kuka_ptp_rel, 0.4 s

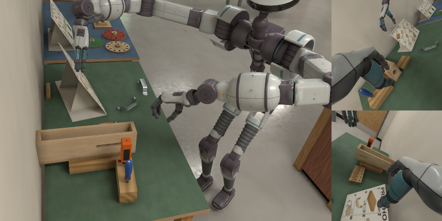R joints 114 69 -84 78 112 -67 -42, 772 -511 1137, 3 -1 -100, 67 74 1, 101, tips 22 -3 153, 30 119 155, 6 118 155. L joints 132 40 -118 112 88 -22 13, 686 -25 1080, 11 -19 -98, -47 85 -22, 31, tips 21 -32 153, 30 -84 155, 6 -83 154. Torso joints 486. Base. Camera 1490 644 1888, -62 -51 -60, -70 70 13

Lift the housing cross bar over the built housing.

R: PTP_REL {A1 -0.02, A2 -0.17, A3 -0.03, A4 -0.16, A5 -0.04, A6 -0.01, A7 0.01}
L: PTP_REL {A1 -0.12, A2 0.01, A3 0.03, A4 -0.18, A5 0.35, A6 0.02, A7 -0.41}
L: GRIP(31.0)
SET_base({forward -13.0, left -66.1, turn_left 0.06})
